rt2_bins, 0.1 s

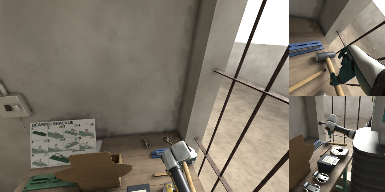R 434 -374 124, 0 -1 -100, 47 -88 1, 35, tips 16 11 115, 16 79 112, 6 43 74, -10 40 67, -21 39 60. Base. Camera 79 -29 789, 85 -24 -47, -27 -96 0

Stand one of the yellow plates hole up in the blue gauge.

0 129 134 129 128 128 162 183 128 129 128 128 128 128 128 128 128 128 128 128 128 128 128 128 128 128
